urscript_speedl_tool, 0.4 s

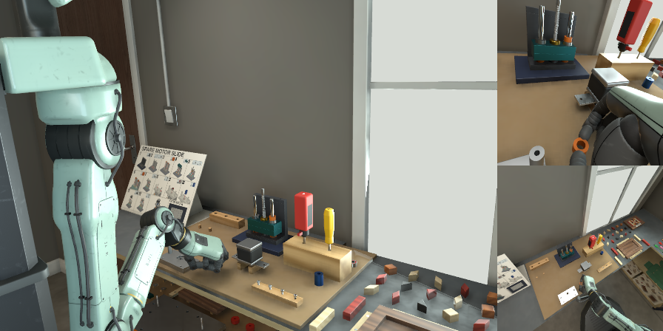R -156 617 1150, -6 93 37, 99 0 15, 7, tips 23 36 129, 24 73 131, 8 53 81, -13 50 72. Base. Camera 641, -1 26 97, 100 6 0

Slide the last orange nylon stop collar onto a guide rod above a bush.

speedl(in_tool([0.050, 0.013, -0.092, -0.15, 0.00, 0.38]), a=5)
rq_move(244)
set_thumb([0.000, 0.000, 0.000])
set_index([0.000, 0.000, 0.000])
set_middle([0.000, 0.000, 0.000])
set_ring([0.000, 0.000, 0.001])
set_base([0.000, 0.000, 0.000])
